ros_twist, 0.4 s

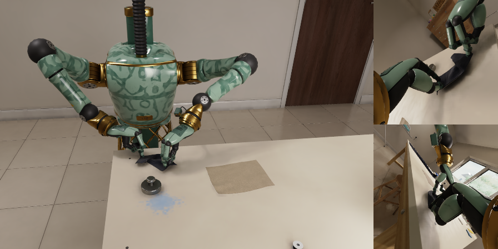R 377 -15 9, 33 39 -86, 41 76 50, 0, tips 18 37 68, 15 38 104, 5 36 62. L 435 58 15, 19 -20 -96, -68 68 -28, 0, tips 13 -31 104, 13 -48 105, 5 -37 62. Camera 1127 -3 505, -87 14 -47, 15 99 2

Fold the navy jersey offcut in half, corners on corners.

right_twist: {linear: {x: 0.000, y: 0.000, z: 0.000}, angular: {x: 0.00, y: 0.00, z: 0.00}}
right_gripper: {position: 0.000}
right_thumb: {thumb_x: 0.000, thumb_y: 0.000, thumb_z: 0.000}
right_index: {index_x: -0.001, index_y: 0.005, index_z: 0.002}
right_middle: {middle_x: 0.000, middle_y: 0.000, middle_z: 0.000}
left_twist: {linear: {x: 0.000, y: 0.000, z: 0.000}, angular: {x: 0.00, y: 0.00, z: 0.00}}
left_gripper: {position: 0.004}
left_thumb: {thumb_x: 0.000, thumb_y: 0.000, thumb_z: 0.000}
left_index: {index_x: 0.000, index_y: 0.000, index_z: 0.000}
left_middle: {middle_x: 0.000, middle_y: 0.000, middle_z: 0.000}
